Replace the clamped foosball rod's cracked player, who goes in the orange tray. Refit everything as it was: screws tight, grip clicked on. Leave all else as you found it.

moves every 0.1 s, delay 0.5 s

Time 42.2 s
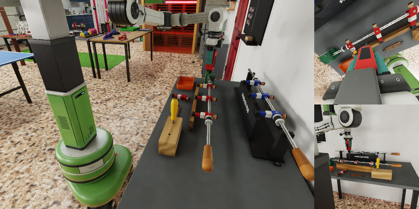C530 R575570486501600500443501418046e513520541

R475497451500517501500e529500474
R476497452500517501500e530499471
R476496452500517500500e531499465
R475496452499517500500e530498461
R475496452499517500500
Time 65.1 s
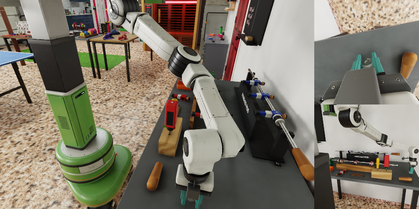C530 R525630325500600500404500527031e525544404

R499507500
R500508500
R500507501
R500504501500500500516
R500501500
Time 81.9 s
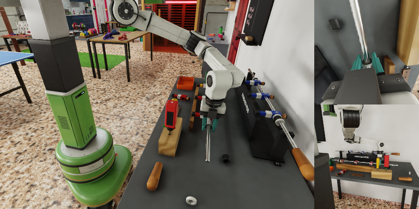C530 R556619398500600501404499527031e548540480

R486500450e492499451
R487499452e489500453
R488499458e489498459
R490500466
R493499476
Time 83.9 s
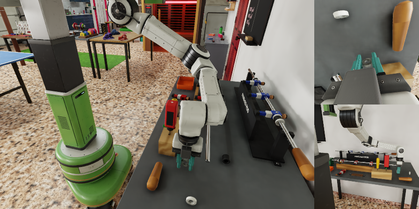C530 R525629360500600500404500527031e542549439

R500503500
R500505501
R500507501
R500508500
R500507500
R500504500500500500516
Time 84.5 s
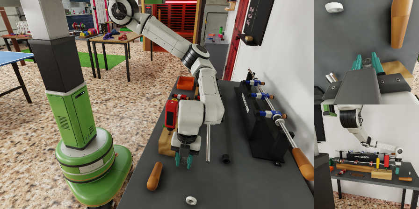C530 R525630362500600500404500527031e543549439

R500502500
hold
hold
hold
hold
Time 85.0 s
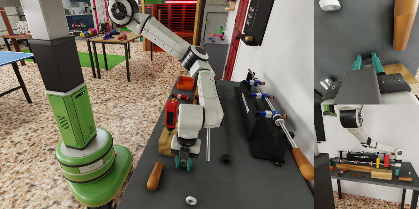C530 R525634362500600500404500527031e541551439

hold
hold
hold
R500495500
R500488500
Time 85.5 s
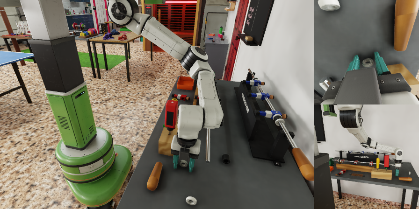C530 R525634362500600500404500527047e541551439

R500478501500499500500
R501470503500498500473
R504461507500495500500e512481510
R507457511500492500500e514479514
R511463518500487500500
R514474523500484500500
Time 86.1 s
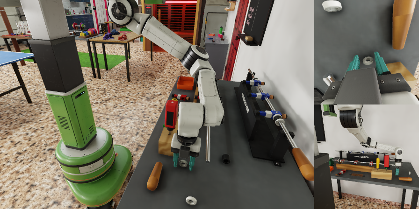C530 R525630362500600500404500527047e542551440

R515485525500482500500
R515493525501482500500
R515498525501482500500
R516499526500482500500e500501528
R516500526500481500500e499502529
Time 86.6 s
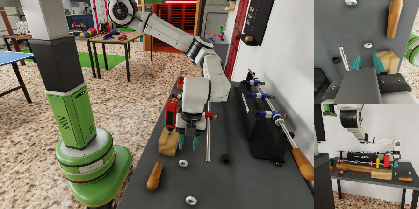C530 R529611368500600500401500512033e548542446

R515499526500481500500e498502528
R515500526500482501500e497503527
R516499526500482500500
R516499525501482500500
R515499525501482500500
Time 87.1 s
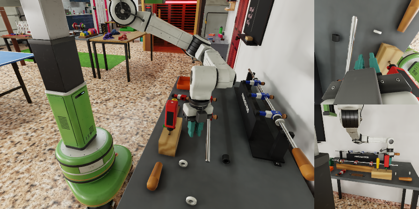C530 R537608381500600500402500478020e549543462

R515500526500481500500
R515500526500481500500
R516499525500482500500
R516499525500482500500e493499523
R516499526500482500500
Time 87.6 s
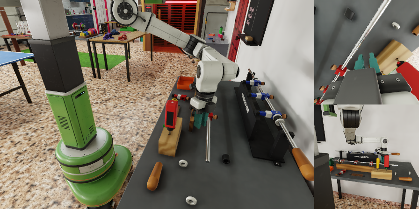C530 R546608395500600500415500447020e548544476

R515499526500482500500
R515499525500482500500
R515499525501482500500
R513499522501484500500
R511500518500487500500
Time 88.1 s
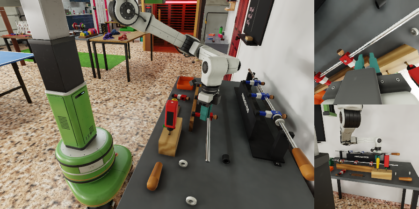C530 R554608409500600500438500421020e543546490

R508500512500491500500
R505500507500494500500
R502499504
hold
hold
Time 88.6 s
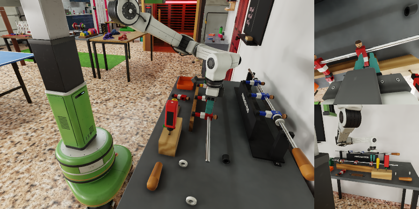C530 R562608421500600500466500406020e538547500

hold
R500503499
R500506499e501499499
R499508499
R499509500
R500509500
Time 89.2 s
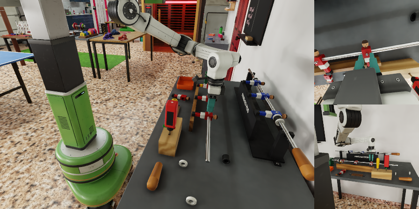C530 R564608424500600500473500404020e537547503

R500506500
R500503500
hold
hold
R500500500500500500487
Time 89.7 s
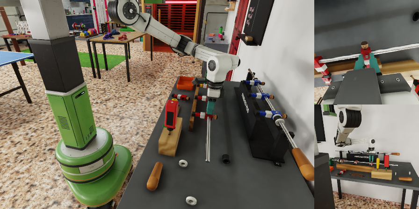C530 R564612424499600500473500404020e536548502

hold
hold
hold
hold
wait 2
R499499500500500500497
